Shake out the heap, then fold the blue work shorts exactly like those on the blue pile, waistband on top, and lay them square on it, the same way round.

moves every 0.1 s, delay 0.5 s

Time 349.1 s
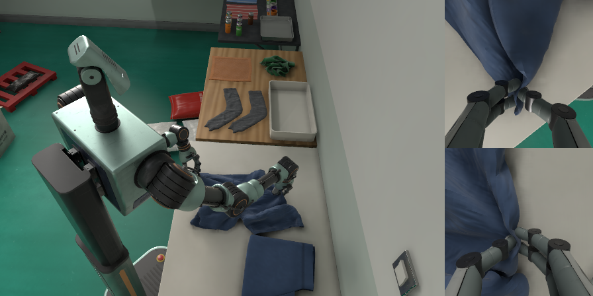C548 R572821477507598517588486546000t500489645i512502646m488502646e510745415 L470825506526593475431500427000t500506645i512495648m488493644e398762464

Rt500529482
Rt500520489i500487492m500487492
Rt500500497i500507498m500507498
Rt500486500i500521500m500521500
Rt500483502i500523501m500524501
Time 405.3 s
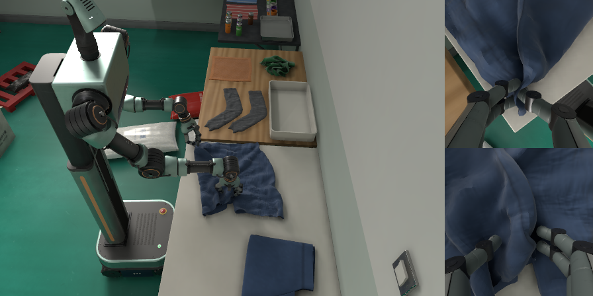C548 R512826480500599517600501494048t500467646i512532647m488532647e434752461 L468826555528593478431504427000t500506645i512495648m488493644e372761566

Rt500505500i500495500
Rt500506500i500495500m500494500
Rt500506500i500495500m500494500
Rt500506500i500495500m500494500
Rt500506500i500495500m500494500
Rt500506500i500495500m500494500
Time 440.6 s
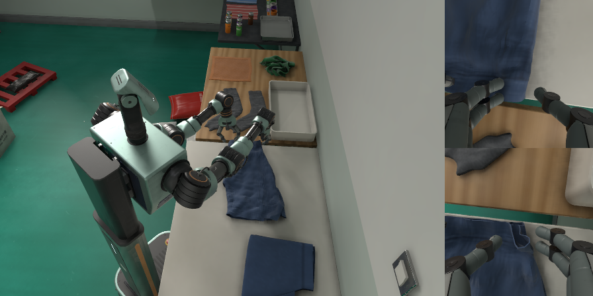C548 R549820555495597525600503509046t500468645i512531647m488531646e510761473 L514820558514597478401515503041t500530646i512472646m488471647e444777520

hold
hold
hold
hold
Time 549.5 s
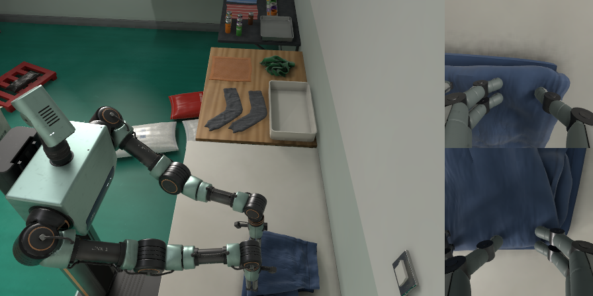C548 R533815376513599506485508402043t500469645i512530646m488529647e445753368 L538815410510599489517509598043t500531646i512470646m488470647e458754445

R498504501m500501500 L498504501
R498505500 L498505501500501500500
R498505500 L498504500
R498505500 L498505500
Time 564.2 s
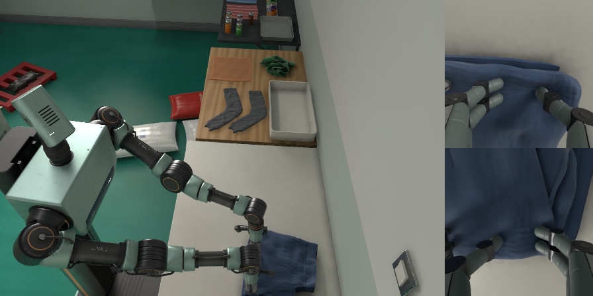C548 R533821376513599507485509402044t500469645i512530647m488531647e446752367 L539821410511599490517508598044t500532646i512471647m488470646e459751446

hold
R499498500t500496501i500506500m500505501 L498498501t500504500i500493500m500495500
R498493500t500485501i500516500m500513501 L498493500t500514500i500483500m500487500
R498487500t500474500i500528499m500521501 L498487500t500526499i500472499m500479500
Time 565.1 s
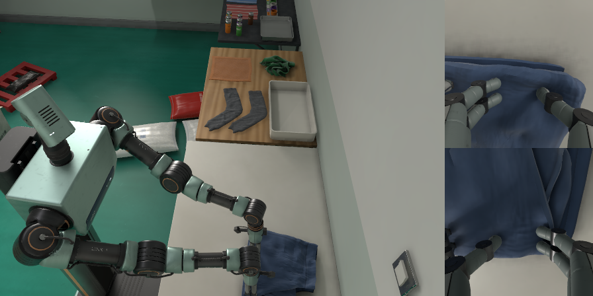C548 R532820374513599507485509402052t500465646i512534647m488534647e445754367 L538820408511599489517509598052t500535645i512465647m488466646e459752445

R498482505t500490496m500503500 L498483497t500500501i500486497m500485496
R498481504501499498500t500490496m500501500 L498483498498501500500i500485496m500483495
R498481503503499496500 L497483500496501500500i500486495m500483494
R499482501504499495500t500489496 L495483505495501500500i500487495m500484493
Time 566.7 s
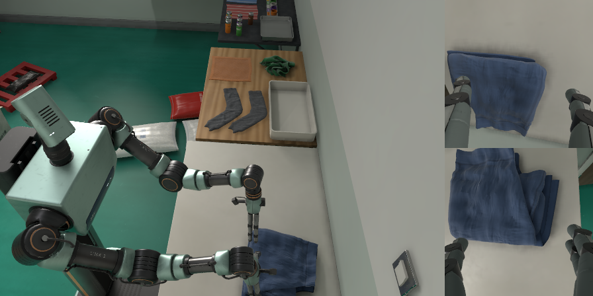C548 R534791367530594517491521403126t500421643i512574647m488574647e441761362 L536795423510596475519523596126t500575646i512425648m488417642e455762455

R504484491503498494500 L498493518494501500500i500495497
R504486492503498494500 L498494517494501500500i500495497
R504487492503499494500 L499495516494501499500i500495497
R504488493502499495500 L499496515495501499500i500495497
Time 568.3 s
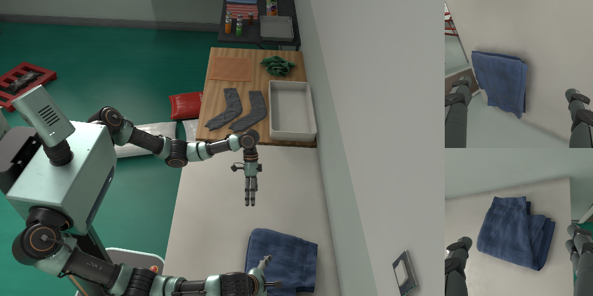C548 R543769355554577535508536407126t500425645i512574647m488574647e440760346 L534787449509583444525552582126t500575646i512426648m488426647e455766487

L499499500
hold
hold
hold
hold
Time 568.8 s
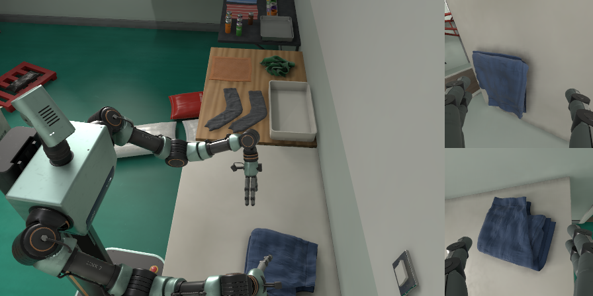C548 R543769355554576535508537407126t500425645i512574647m488574647e440760346 L535787449509583444525552581126t500575646i512426647m488426647e455766487

hold
hold
hold
hold
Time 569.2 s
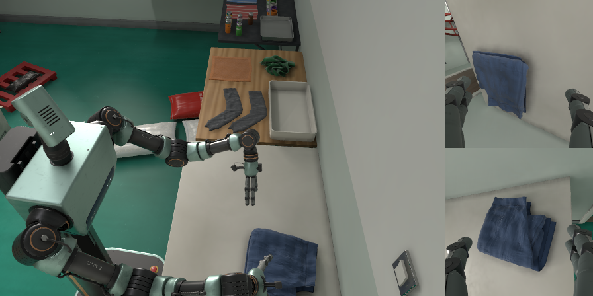C548 R543769355554576535508537407126t500425645i512574647m488574647e440760346 L535787449509583444525552581126t500575646i512426647m488426647e455766487

hold
hold
hold
hold
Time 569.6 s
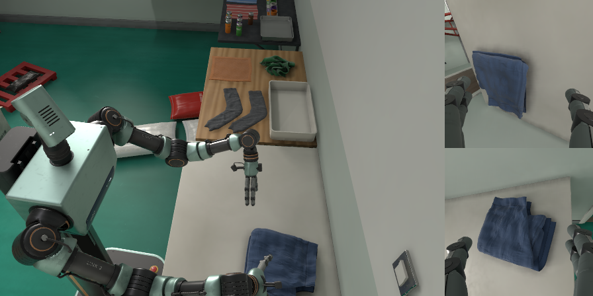C548 R543769355554576535508537407126t500425645i512574647m488574647e440760346 L535787449509583444525552581126t500575646i512426647m488426647e455766487

hold
hold
hold
hold
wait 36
done
